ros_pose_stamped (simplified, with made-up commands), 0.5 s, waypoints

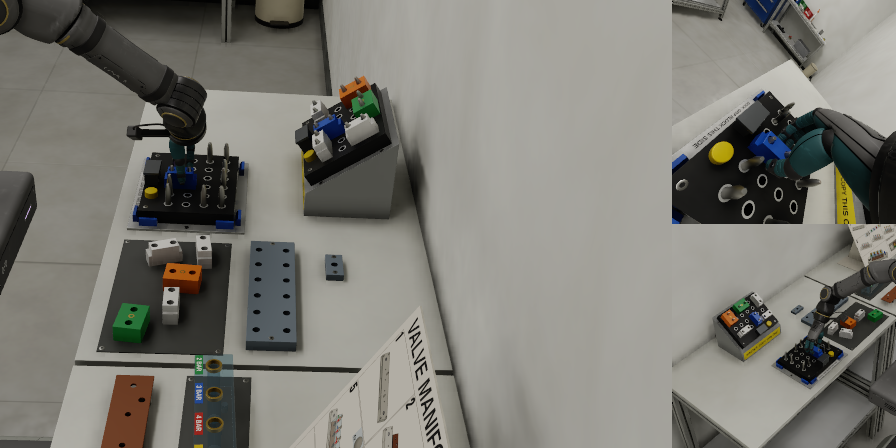R 433 169 58, 0 0 -100, 2 100 0, 26, tips 12 21 105, 18 59 105, 3 60 105. Base. Camera 568 -1222 880, 8 83 -55, 100 -5 8
pose: {position: {x: 0.4330, y: 0.1693, z: 0.0577}, orientation: {x: 0.009, y: 1.000, z: 0.001, w: 0.002}}
gripper: {position: 0.0263}
thumb: {thumb_x: 0.0123, thumb_y: 0.0207, thumb_z: 0.1047}
index: {index_x: 0.0180, index_y: 0.0593, index_z: 0.1053}
middle: {middle_x: 0.0032, middle_y: 0.0598, middle_z: 0.1052}
base: {forward: 0.0000, left: 0.0000, turn_left: 0.000}

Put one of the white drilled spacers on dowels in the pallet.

pose: {position: {x: 0.4330, y: 0.1694, z: 0.0709}, orientation: {x: 0.009, y: 1.000, z: 0.001, w: 0.001}}
gripper: {position: 0.0289}
thumb: {thumb_x: 0.0124, thumb_y: 0.0183, thumb_z: 0.1047}
index: {index_x: 0.0179, index_y: 0.0601, index_z: 0.1053}
middle: {middle_x: 0.0032, middle_y: 0.0606, middle_z: 0.1052}
base: {forward: 0.0000, left: 0.0000, turn_left: -0.001}
